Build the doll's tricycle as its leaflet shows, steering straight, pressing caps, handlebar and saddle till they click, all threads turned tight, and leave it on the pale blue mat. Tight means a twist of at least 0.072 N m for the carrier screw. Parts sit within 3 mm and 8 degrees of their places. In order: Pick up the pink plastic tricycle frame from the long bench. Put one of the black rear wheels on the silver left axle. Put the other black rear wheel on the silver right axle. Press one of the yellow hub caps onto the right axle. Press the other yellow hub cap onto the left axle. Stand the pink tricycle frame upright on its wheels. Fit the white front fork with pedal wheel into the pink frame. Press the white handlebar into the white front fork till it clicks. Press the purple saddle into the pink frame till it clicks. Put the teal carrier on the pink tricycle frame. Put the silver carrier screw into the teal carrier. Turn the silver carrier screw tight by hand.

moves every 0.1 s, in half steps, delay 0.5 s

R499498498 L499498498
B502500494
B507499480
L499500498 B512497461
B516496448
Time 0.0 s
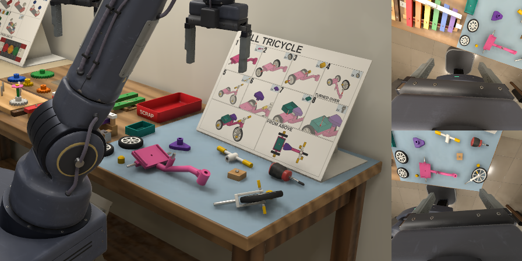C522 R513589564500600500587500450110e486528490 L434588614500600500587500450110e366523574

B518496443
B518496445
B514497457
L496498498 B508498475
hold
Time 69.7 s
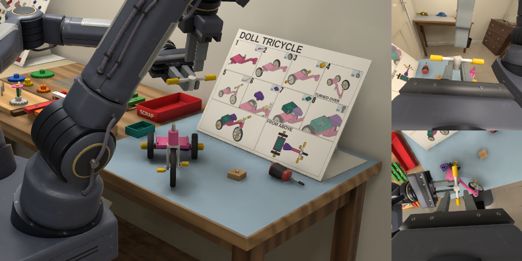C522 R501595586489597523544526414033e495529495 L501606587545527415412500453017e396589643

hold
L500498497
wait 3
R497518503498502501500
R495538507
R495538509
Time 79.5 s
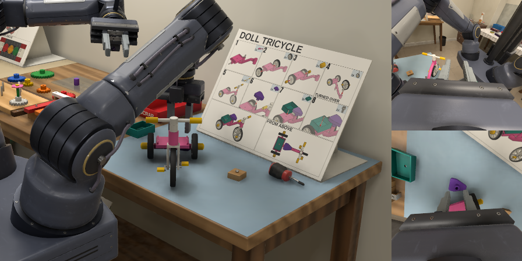C522 R494648621500600499597500476032e504565547 L458592599517526405402492480030e371580643

hold
R500498497
R502498496
hold
hold
R500498497
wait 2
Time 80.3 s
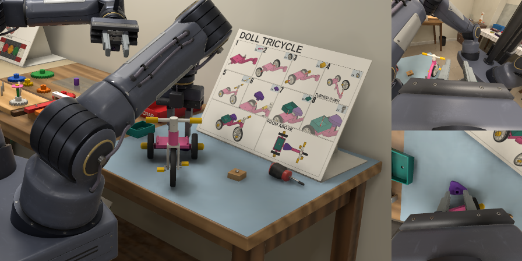C522 R494650621500600499597500476032e505565548 L458592599517526405402492480030e371580643

R502508499
R502518499
R502522499
R500518500501498502500
R500512500
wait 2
R500498497502500499475
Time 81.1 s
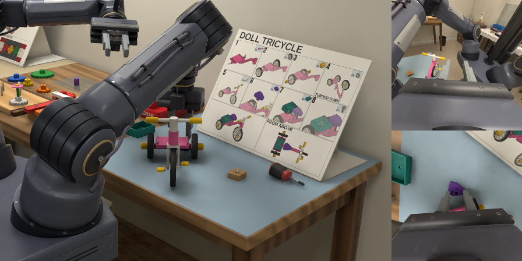C522 R495652621500600499597500476032e505567548 L458592599517526405402492480030e371580643

hold
hold
hold
hold
hold
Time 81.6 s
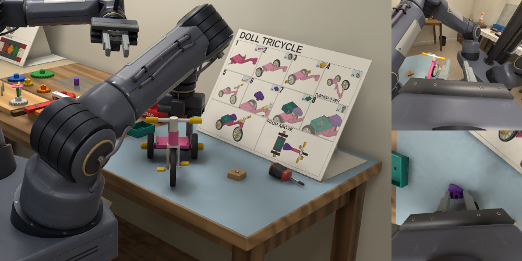C522 R495655621499600500597500477032e505568549 L458592599517526405402492480030e371580643

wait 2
R500484497
R500466497
R497440497
R499418496497502503500e494474487
R498410488494508512500e503482485
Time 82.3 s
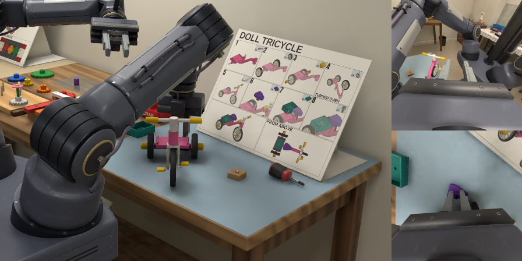C522 R495655621500600500597500477015e505568548 L458592599517526405402492480030e371580643

R499418480490514523500
R499436467484524538500
R500454459479532550500
R499462454475536558500
R499462454475536561500
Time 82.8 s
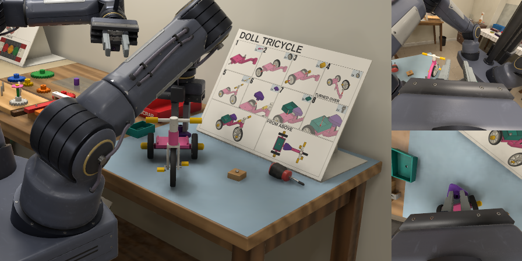C522 R495641621498600499597501476015e505562545 L458592599517526405402492480030e371580643

R501462456475536561500
R502460458475538561500
R502458458475538561500 L505498496503500497500
R501458460476536560500e548546451 L512496496508498491524
R506458462476536560500 L531494493517494479500
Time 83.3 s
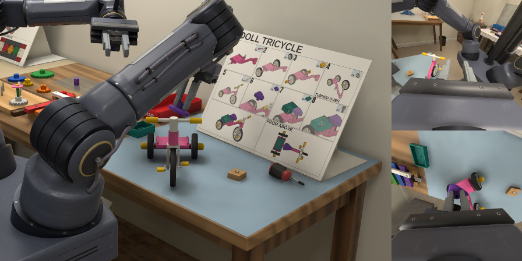C522 R495626612457589489580532450015e513567540 L458592599517526405402492480030e371580643

R508456463475538561500 L550494488526492466500
R510454464475538561500 L567492487535490454500
R511454463475538561500 L577488487540488447500
R514454466476536560500 L580486487542486443500
R516454466478538562500 L582484488543486442500
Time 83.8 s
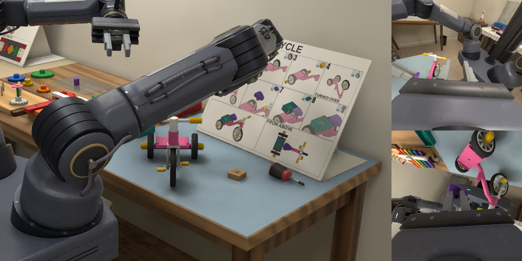C522 R495615602414550496533550420015e525577527 L460591599520529406402498479030e372579642

R518456468475538561500e518522398 L580484487541486446500e522494498
R518460468476536560500 L576486486536488453500
R519460469478534556500 L565494481528490462500
R520464471480532552500 L554502477519492472500
R515474477483524539500 L537508478510496487500
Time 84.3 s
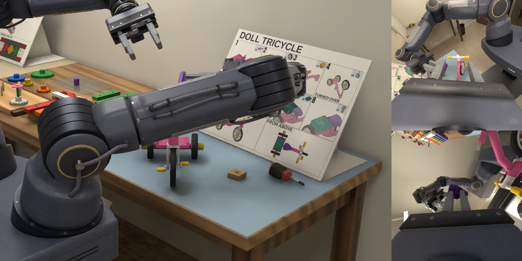C522 R498603593403499524477532408015e533583504 L480589596545543422415548477054e376575641

R512484486488518527500 L520510484
R505490493496508514500 L507506492
hold
R497498500500500500500
hold
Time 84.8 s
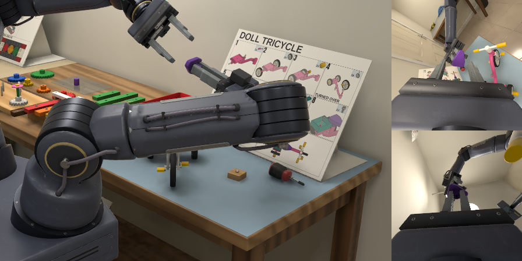C522 R504593585427461556442492419015e533584480 L497587591566542438439578488054e383574641

L499498498
hold
R496498498
R494498499
hold
hold
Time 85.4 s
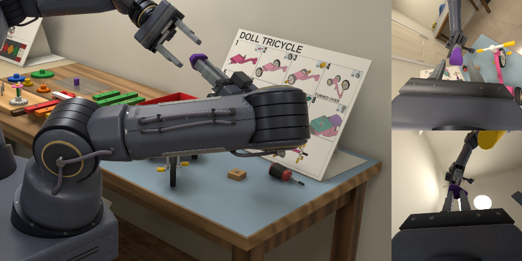C522 R505592583434457561439484423015e533584477 L499589590566543438439578488054e384574641

hold
L510506487499496496500
L523514474499492496500
L523516471
L517510479499498498474
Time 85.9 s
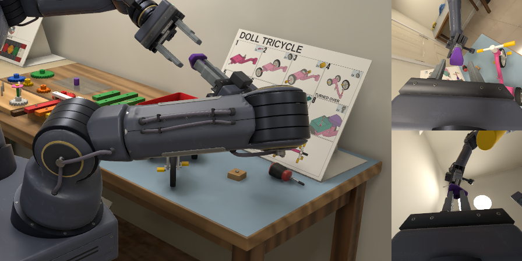C522 R505592584434457561439484423015e533584477 L499589590566543438439578488054e384574641

L508506491
hold
hold
hold
hold
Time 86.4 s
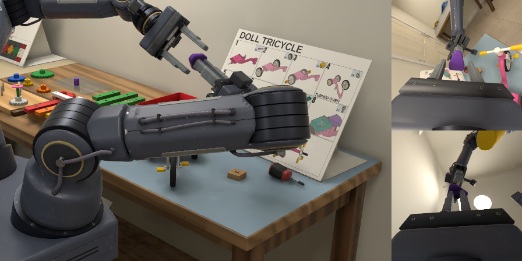C522 R505592583434457561439484423015e533584477 L504592585569541440441579486054e388573640

R497498500500500500515
hold
hold
hold
hold
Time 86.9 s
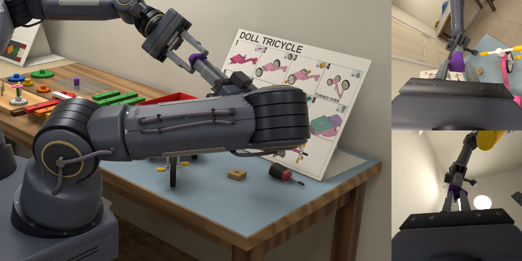C522 R505592584434457561439484423015e533584477 L505592585569540440441580485039e388574640

hold
R499500498
R505502493 L494498502501500502500
R513508487 L489500506505498506500
R521516478499500498500 L482514509512496518500
R527526470495500494500 L478530510521494529500
R529540466487498484500 L478546510528492541500
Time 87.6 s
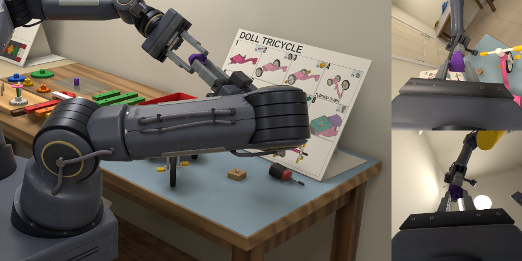C522 R505592584434457561439484423030e533584477 L505592585569540440441579486039e388574640

R529556466479498473500 L476558509534488552500
R526572466468496464500 L475562510538486557500
R525580464462496456500e484448500 L472560513539486556500
R525582464460496453500e484448505 L471558515539488556500
R525578467462496456500 L472556513538488557500
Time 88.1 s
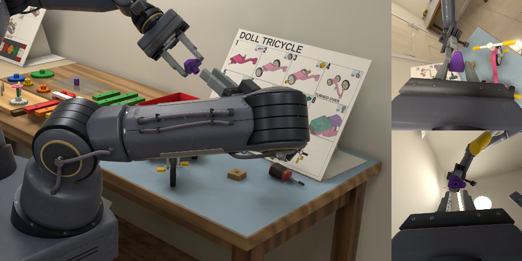C522 R511598578431464563438484423030e532583474 L500598587561562450426567493039e388560634

R518558475471496467500 L475552510536488551500
R512538483481498477500 L476550509529490543500
R504518492490498488500 L482546507520494528500
L490540503510498515500
R497498500499500498500 L493528501
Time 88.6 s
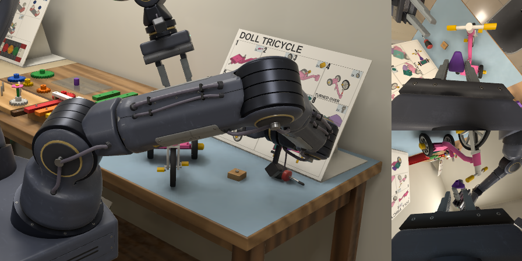C522 R518618568424512565434483426030e528570473 L494614590523596483403523499039e405546619

L496518498501500502500
hold
L499502498
hold
hold
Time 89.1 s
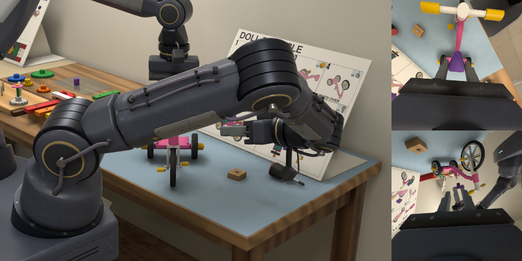C522 R520624566426526562434483427030e527567475 L491626592500600500400500496039e417548613

hold
hold
L496498501
L494498502
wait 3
L499500498500500497500
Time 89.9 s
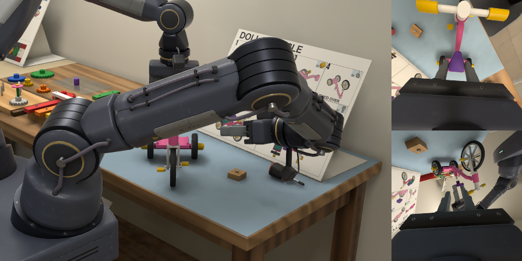C522 R520624566426526562434483427030e527567475 L491627592500600500400500496039e418548613

L499506498502502496500e498506507
L500506500503502495500
L500506500
L499504498
L497506500
L497506500
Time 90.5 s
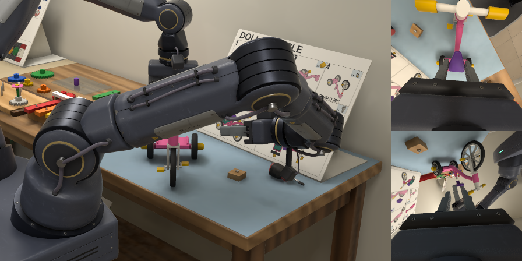C522 R520624566426526562434483427030e527567475 L491627592501600501400501496039e417548614

L497508500
L497510500
L497510500
L496508501
L496508501
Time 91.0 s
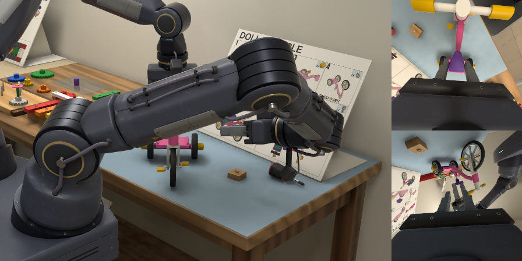C522 R520624566426526562434483427030e526567475 L491629592503600502400503496039e417549614

L497506500
L497498500
hold
hold
hold
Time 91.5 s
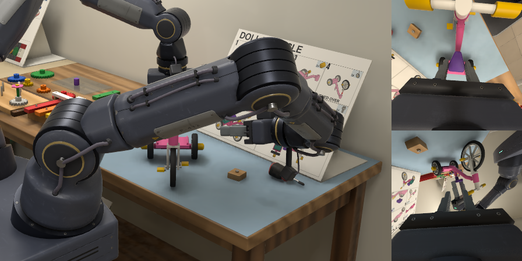C522 R520624566426526562434483427030e526567475 L491632592503600502400503497039e418549614

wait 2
L497500500
L497506500
L497512500
L496516501
L497522503
hold
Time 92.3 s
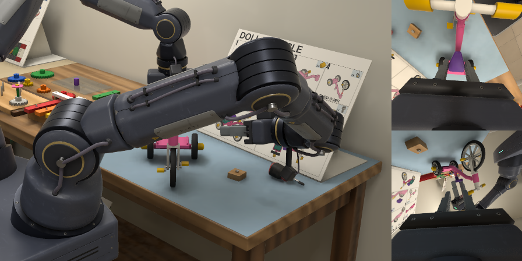C522 R520624566426526562434483427030e526567475 L491632592503600502400503496039e418549614

L497520500
hold
hold
L496510501
L496500501498500501515
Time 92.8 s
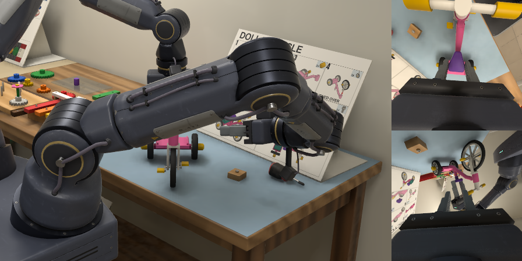C522 R520624566426526562433483427030e527567475 L491632592503600502400503496039e418550614

L497498500
L496498498
hold
L497496500
L497488500
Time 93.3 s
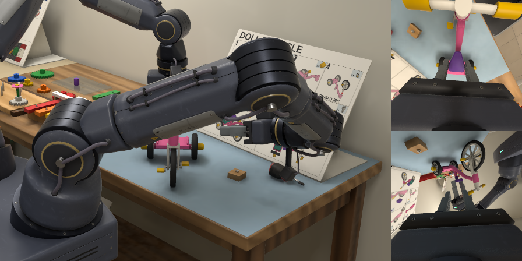C522 R520624566426526562434483427030e527567475 L491632592503600502400503496039e418550614

L497478500
L494466505499498498500
L490462513499494498526
L482476535500484500500
L472496558500474500500
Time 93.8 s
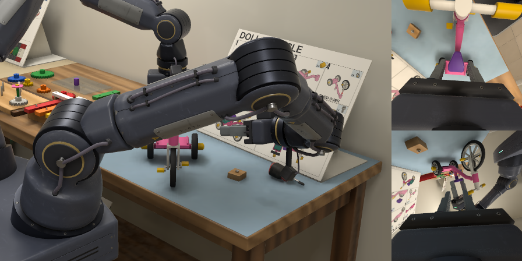C522 R520624566426526562433483427030e526567475 L491632592502600501400502496054e418549614

L463520578498466501500
L456532592498460501500
L454538599498458501500
L455538598498458501500e465516530
L454538599498456501500e470518529
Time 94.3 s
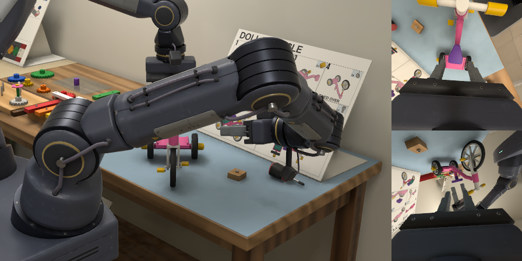C522 R520624566426526562434483427030e526567475 L488625597503600501401503488054e412546615

L454538596500456500500e473518527
L455538595500458500500
L460542588500462500500
L470542568500470500500
L478540543501480502500
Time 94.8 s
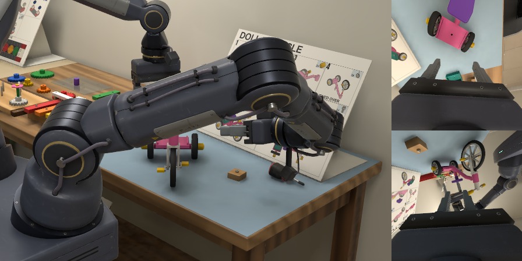C522 R520624566426526562433483427030e526567475 L477634622501600500412501452080e402549622

L488534523
L495524507500498500500
L499512498
hold
hold
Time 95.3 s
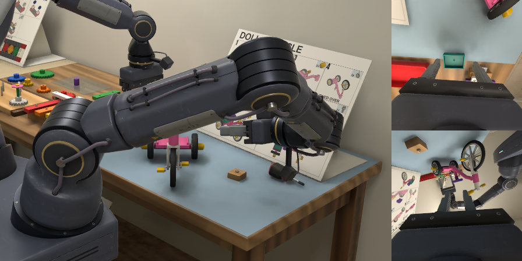C522 R520624566426526562433483427030e526567475 L468645644501600500433500426080e398554628

hold
L499508498
L500518500
L500522500
L498520501
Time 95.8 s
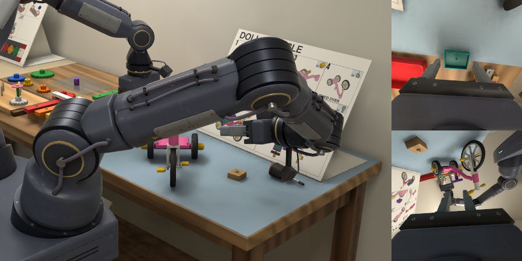C522 R520624566426526562434483427030e526567475 L467650646500600500435500424080e399556629

L497514500
hold
hold
L499498498500500500474
hold
hold
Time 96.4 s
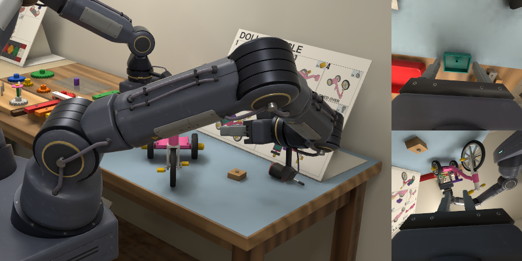C522 R520624566426526562433483427030e526567475 L467655646500600500435500424080e400558630

hold
hold
hold
hold
hold
L498484501
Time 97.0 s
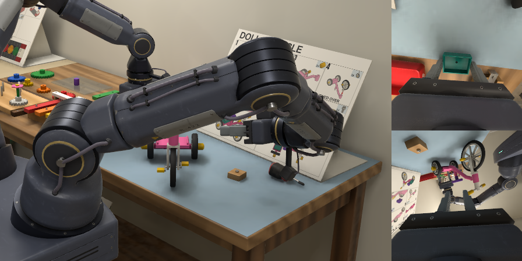C522 R520624566426526562434483427030e526567475 L467655646500600500435500424065e401558630

L499468498500502500500
L502446490500506500500
L509430480500512500500
L523424458500524500500
L536426436500536500500
L543436417500548500500
L549450407500554500500e530494483
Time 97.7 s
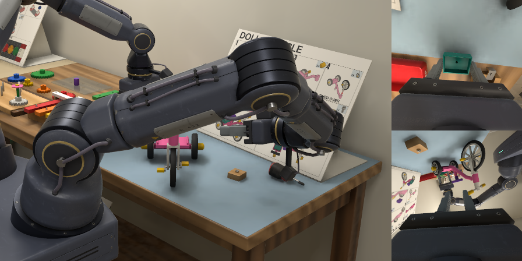C522 R520624566426526562434483427030e526567475 L468649645500600500433500426065e399555628

L555472399500558500500
L555496399499558498500
L548516410499552498500
L540528425499544498500
L523536456500528500500
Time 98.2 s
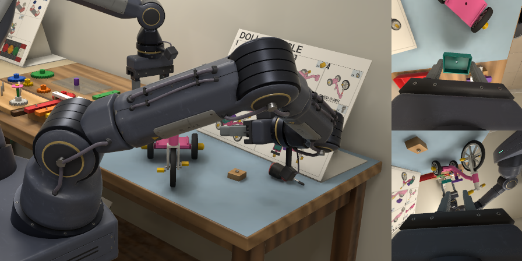C522 R520624566426526562434483427030e527567475 L478631628500600500411500454065e403549622

L508536478500514500500
L501530492
L499518498
L497508500
hold
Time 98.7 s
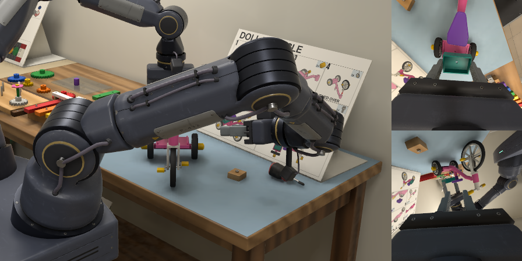C522 R521624566426526562434483427030e527567475 L490636607500600500400500495065e416553619

hold
hold
L497500500
L499502498
L499506498
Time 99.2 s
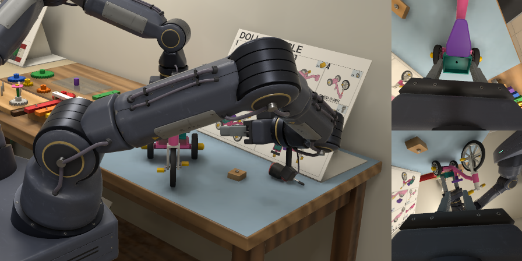C522 R520624566426526562434483427030e526567475 L490640606500600500400500497065e417555620

L500506500
L499506498500498500500
L499508498
L497510500
L497510500
L497508500
L497498500
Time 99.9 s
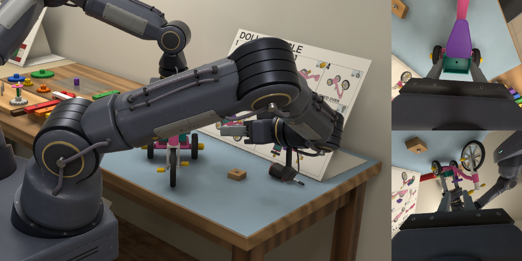C522 R520624566426526562434483427030e526567475 L490642605500600500400500496065e418556620

hold
hold
hold
hold
hold
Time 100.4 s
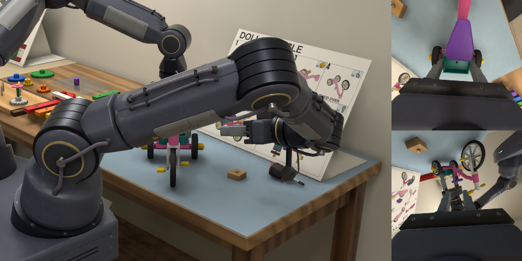C522 R520624566426526562434483427030e526567475 L490644605500600500400500496065e419556620

L497498500500500500510
L497498500500500500506
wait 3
L498492501
L498482501
L497462500
R497498497 L499442498500500500460
R496498483 L502426496500498500460
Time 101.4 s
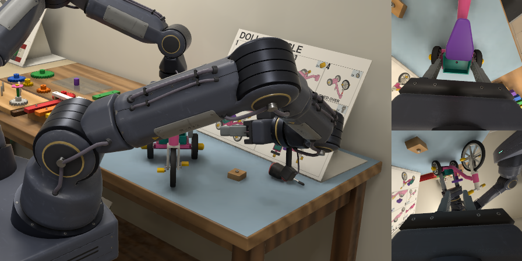C522 R520624566426526562434483427030e526567475 L490644605500600500400500496072e419556620

R496498463 L508418494500494500463
R495498440 L527432479500480500500
R493498421 L551454461500464500500
R494498425 L574486448500448500500
R494500448 L589510439500438500500
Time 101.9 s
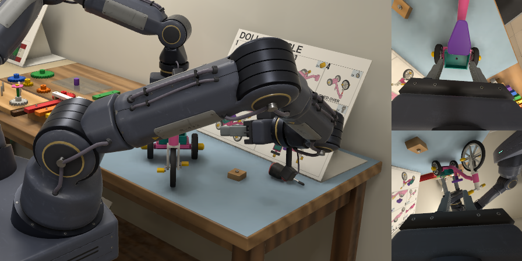C522 R520624565426526562434483427030e526566474 L491634605500600500400500496050e416552618

R496500473 L592536436502436499500
R497498490 L585554440502440499500e587558443
L574570448502448499500
L566582455500454497500
R497498500 L549580466500464497500
